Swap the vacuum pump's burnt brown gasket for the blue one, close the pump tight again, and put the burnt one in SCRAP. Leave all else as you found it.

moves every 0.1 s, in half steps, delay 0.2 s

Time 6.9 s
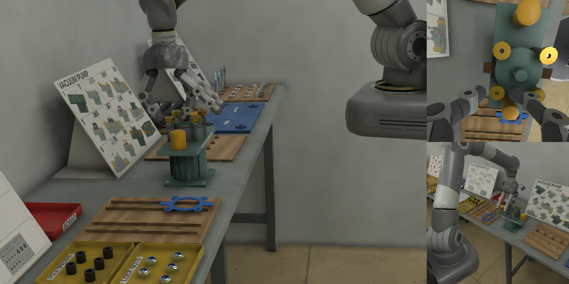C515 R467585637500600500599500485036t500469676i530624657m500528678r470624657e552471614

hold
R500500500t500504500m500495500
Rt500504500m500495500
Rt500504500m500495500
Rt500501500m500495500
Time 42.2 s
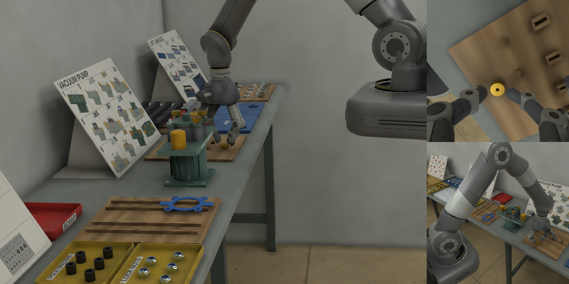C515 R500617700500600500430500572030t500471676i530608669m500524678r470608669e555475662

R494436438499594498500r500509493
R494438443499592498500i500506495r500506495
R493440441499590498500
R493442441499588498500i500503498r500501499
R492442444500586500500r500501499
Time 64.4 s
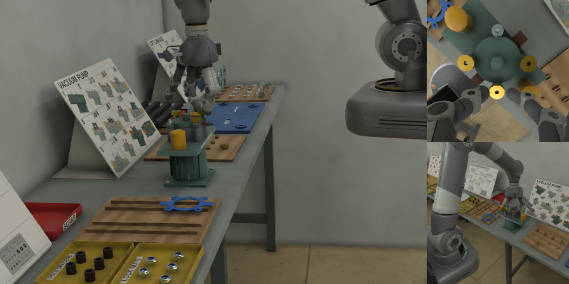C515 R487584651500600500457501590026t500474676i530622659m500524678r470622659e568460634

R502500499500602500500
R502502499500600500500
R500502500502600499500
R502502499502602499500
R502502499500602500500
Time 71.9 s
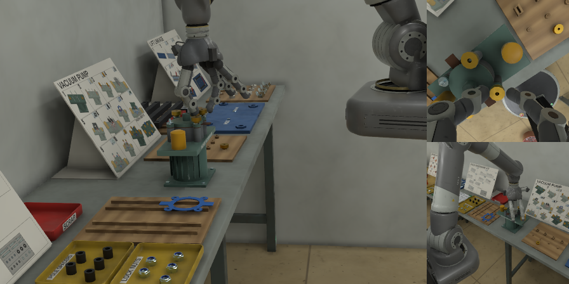C515 R487584650500600500584500554026t500474676i530624657m500524678r470624657e567461628

R500500500502600499500t500501500
R500500500502574499500m500494500
R500500500500532500500t500503499m500497499
Rt500506498i500495505m500494497r500495505
Ri500493506r500493506
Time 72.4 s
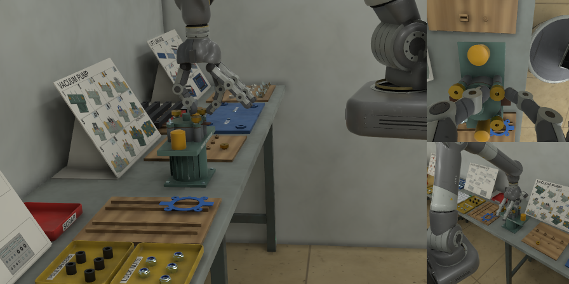C515 R487584650500600500597500474022t500475676i530624657m500520679r470624657e566461623

R500500500i500493506r500493506
R500500500500472500500i500494505m500494498r500494505
R501500502500430500500i500494504r500494504
R501498502500404500500
R501498502500398500500
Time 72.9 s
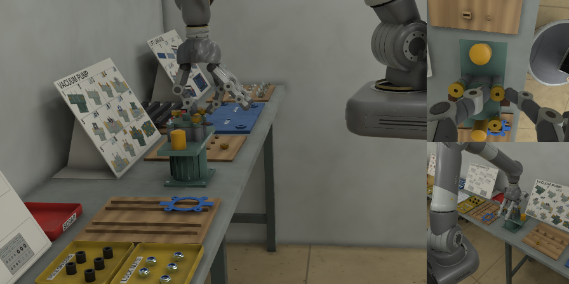C515 R487584650500600500599500490020t500477676i530617664m500520678r470617664e566461623

R500500500500398500500i500495503r500495503
R500498500500398500500
R501498502500398500500
R501500502500398500500
R501498502500398500500
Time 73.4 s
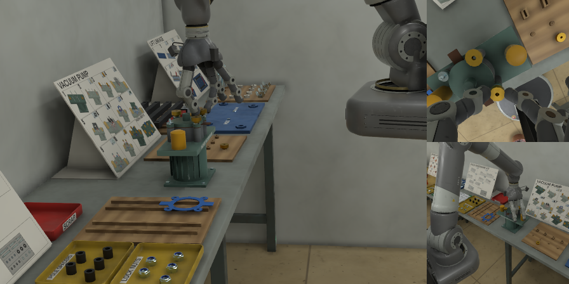C515 R487584650500600500563500578020t500476676i530609669m500520678r470609669e567461629

R500498500499398498500
R500500500499398498500
R501500502500398500500
R501498502500398500500
R501498502500398500500
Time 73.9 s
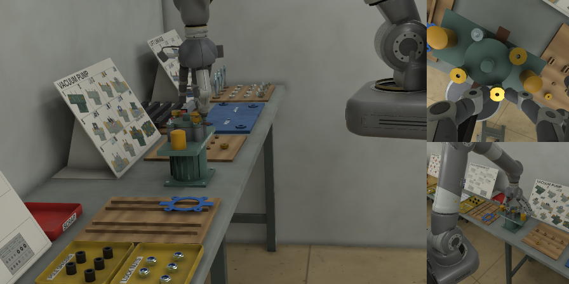C515 R487584650500600500469500595020t500476676i530608669m500520678r470608669e567461633

R500500500500398500500
R500498500500398500500
R501500502499400498500
R501500502499400498500
R500498500500398500500
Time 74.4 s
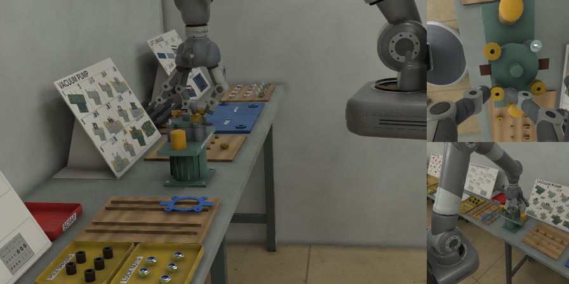C515 R487584650500600501403500526020t500476676i530608669m500520678r470608669e568461637

R500498500498398501500
R500500500500398500500
R500500500500398500500
R502500499500400500500
R502498499500400500500
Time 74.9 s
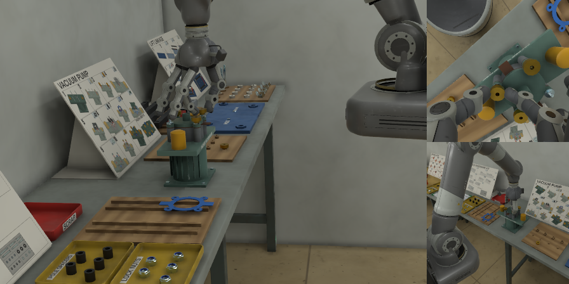C515 R487584650500600500426500433020t500477676i530608669m500520678r470608669e569461642

R500500500500398500500
R500500500500398500500
R501500502500398500500
R502500499500398500500
R502500499500398500500
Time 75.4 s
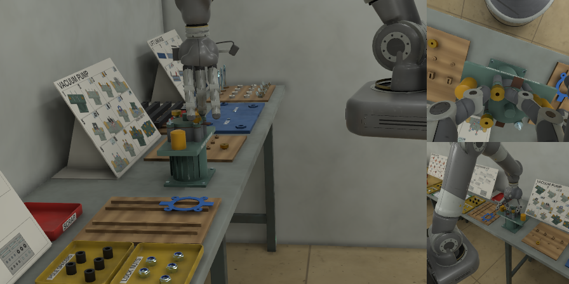C515 R487584650500600500516500401020t500477676i530608669m500520678r470608669e570461647

R500496500500412500500
R500490500500452500500
R500482500
R500470500
R500466500
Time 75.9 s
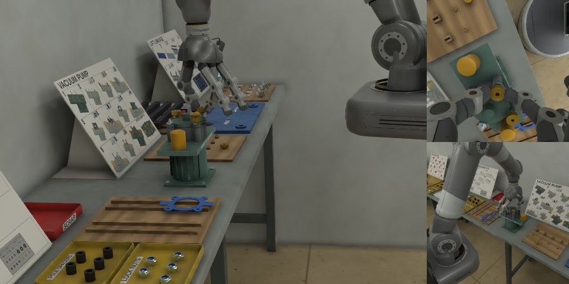C515 R487583650500600500577500436020t500477676i530608669m500520678r470608669e571462651

R500480500
hold
hold
R506498526500522500500
R512494556500548500500
